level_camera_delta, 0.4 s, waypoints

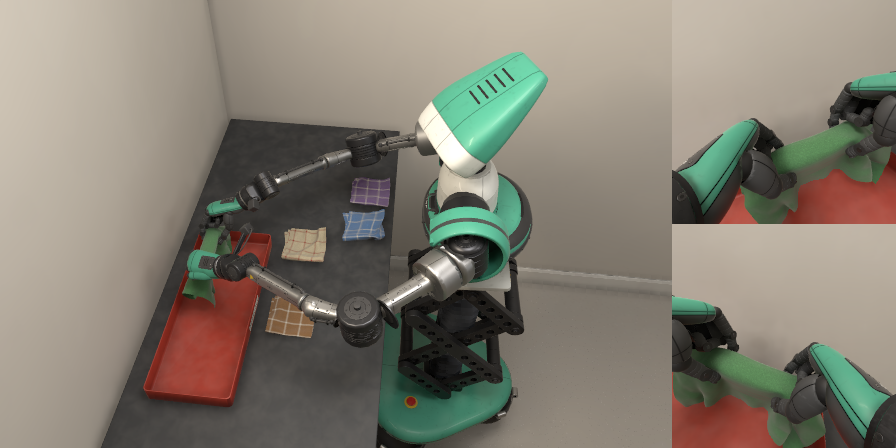R -353 1243 1090, -32 87 -38, -95 -29 11, 18, tips 13 24 125, 14 69 125, 6 45 62, -10 43 56, -22 42 51. L -363 1242 989, -21 88 43, 95 29 -12, 17, tips 13 -25 125, 15 -68 125, 6 -45 63, -10 -43 56, -22 -42 51. Base. Camera 2229, 0 74 68, 100 0 0

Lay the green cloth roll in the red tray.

R475532504500500502485t505539485i506465485m500500501r500500500l500500500 L476533503500500501485t505463486i506534486m500500500r500500500l501500501 B500500500
